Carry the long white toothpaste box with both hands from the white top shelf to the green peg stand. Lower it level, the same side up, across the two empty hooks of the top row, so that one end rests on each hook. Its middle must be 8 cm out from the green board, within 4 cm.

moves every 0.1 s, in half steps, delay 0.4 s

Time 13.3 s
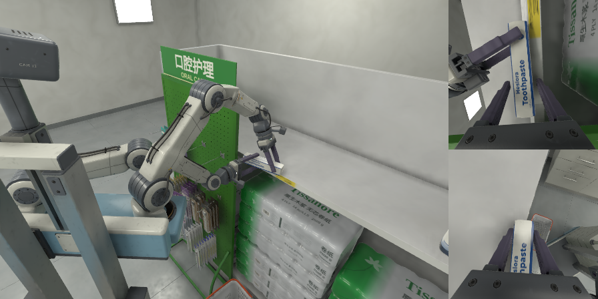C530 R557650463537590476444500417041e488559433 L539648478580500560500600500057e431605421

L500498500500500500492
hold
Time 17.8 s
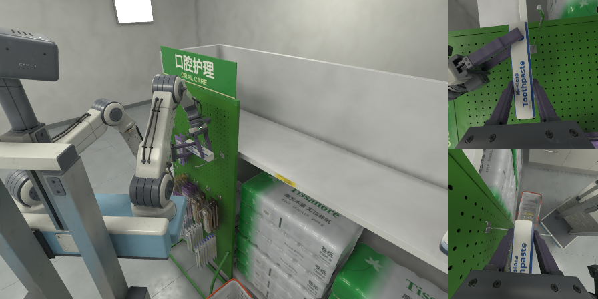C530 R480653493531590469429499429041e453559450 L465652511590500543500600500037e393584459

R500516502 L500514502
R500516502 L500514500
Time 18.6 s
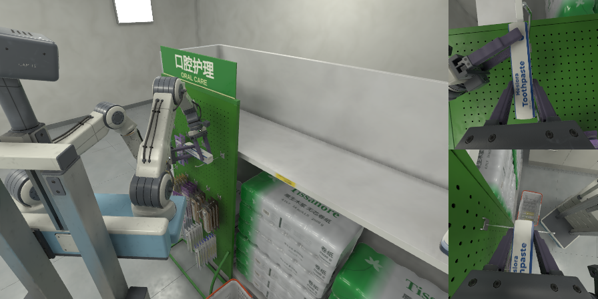C530 R479657494531590469429500429041e453561452 L464656512590500544500600500037e393588461

hold
R500500500500500500523 L502500500500500500526
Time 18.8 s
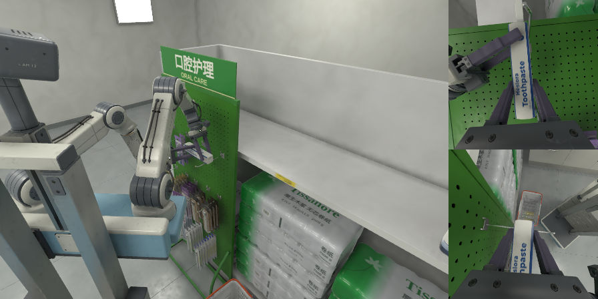C530 R479657494531590468429499429041e453561452 L464656512590500544500600500037e393587461

hold
hold
hold
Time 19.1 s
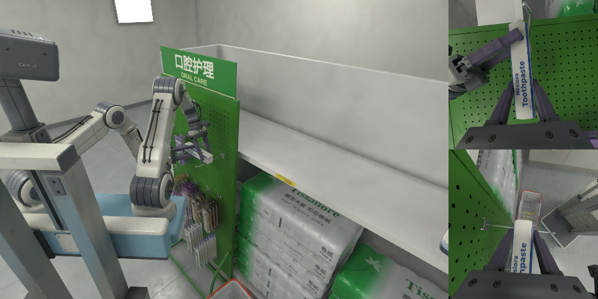C530 R479657494531590469429499429041e453561452 L464656512590500543500600500037e393587461

hold
R500494500 L495500497
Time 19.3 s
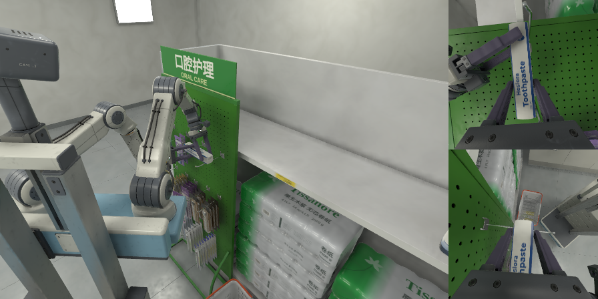C530 R479657494531590469429499429061e453561452 L464655512590500543500600500058e393587461

R498486501500502500509 L490500491500500500505
R497474503 L481498483
R493460502500500500505 L472500472500500500504
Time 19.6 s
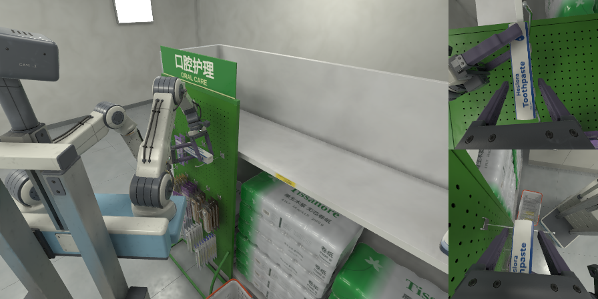C530 R479657494531590469429499429064e453561452 L464656512590500543500600500063e393587461

R488446499 L460498463
R482434491 L450500453500500500504
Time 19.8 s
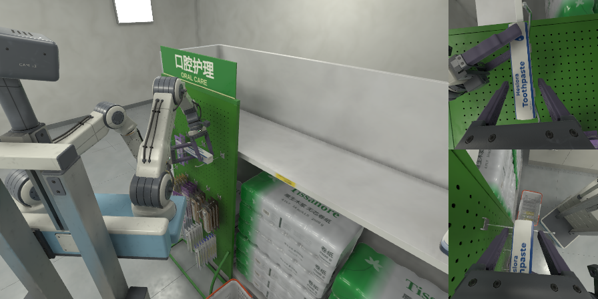C530 R479657494531590469429499429065e453561452 L464656512590500543500600500065e393587461

R472428481 L441496446
R463428468 L434496441
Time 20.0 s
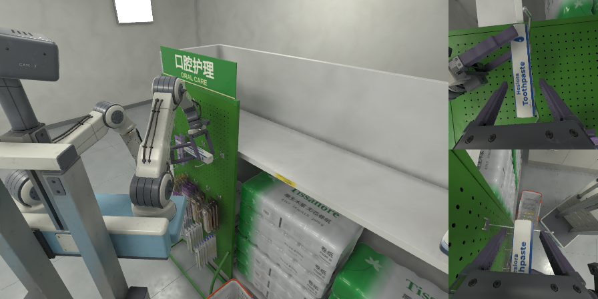C530 R479655494531590468429499430077e453560452 L463656511590500544500600500072e393587461

R456434460 L434494443
R455440456 L437494445500500498503
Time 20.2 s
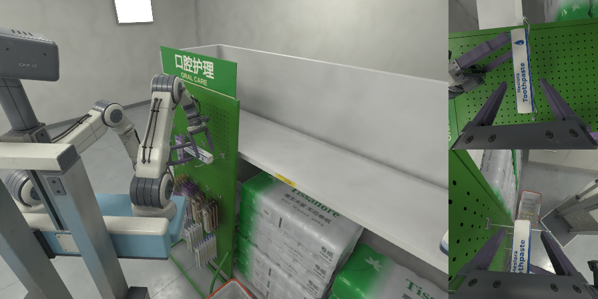C530 R478652494531590469429499429077e452559450 L460656508590500544499600500072e392586461

R462452460 L449494457
R471464468500502500500 L461498468
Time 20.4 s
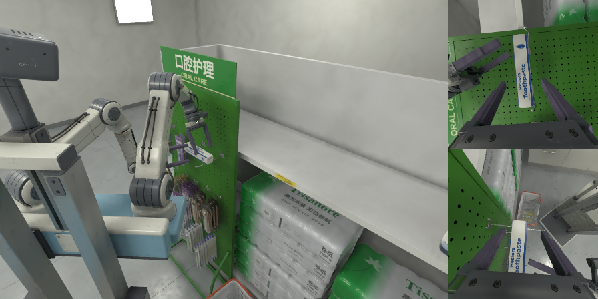C530 R476645493531590469429500429077e451556448 L455655503590500544499600500076e390584461

R482478481 L476498480
hold
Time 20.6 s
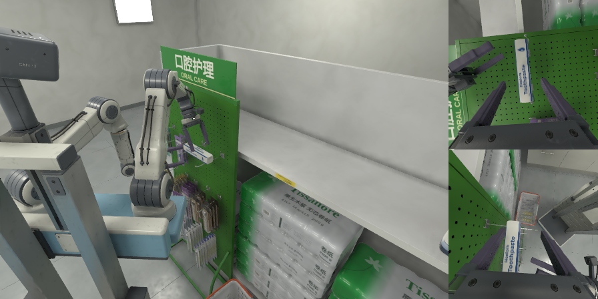C530 R472639489531590469429500429077e449552444 L449655498590500544499600500079e388582461

hold
hold
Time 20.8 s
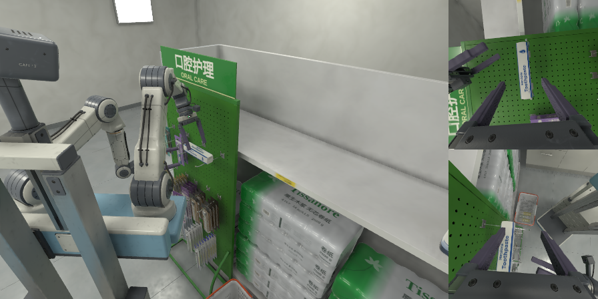C530 R469635486531590469429500429077e448549439 L445655495590500544500600500079e386582462

hold
hold
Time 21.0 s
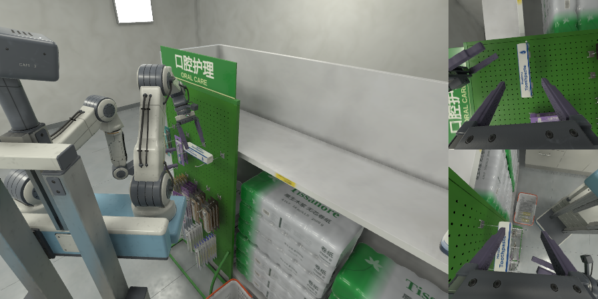C530 R468634485531590469429500430077e447548437 L443655493590500544500600500079e385582463

hold
hold
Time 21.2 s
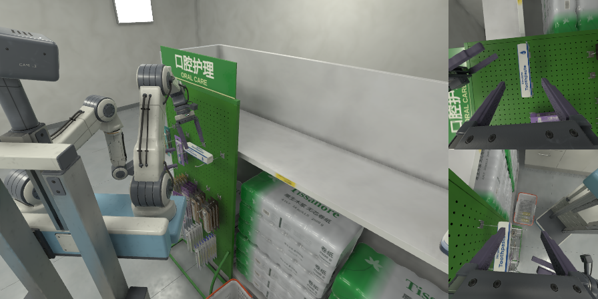C530 R468633484531590469429500430077e447547437 L443655493590500544500600500079e385581463

hold
hold
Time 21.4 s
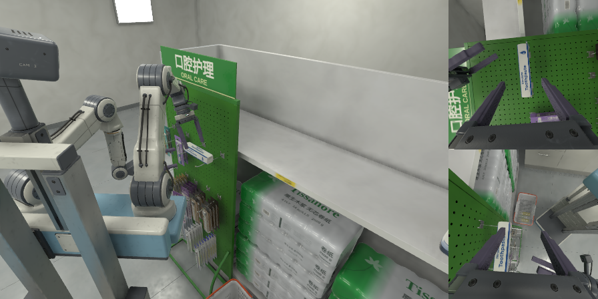C530 R468633484531590469429500430077e447547437 L443655493590500544500600500079e384581463

hold
hold
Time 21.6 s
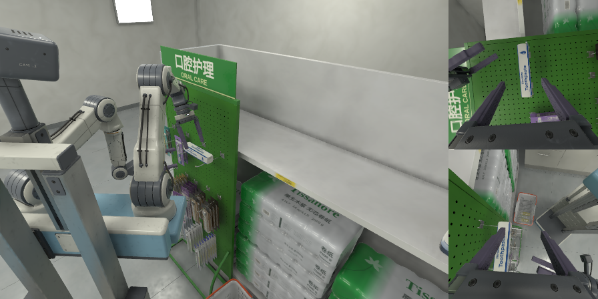C530 R468633484531590469429500430077e447548437 L443655493590500544500600500079e384582463

hold
hold
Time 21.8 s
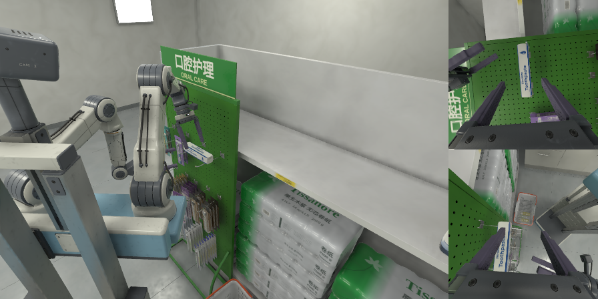C530 R468633485531590469429500430077e447548437 L443655493590500544500600500079e384582463

done
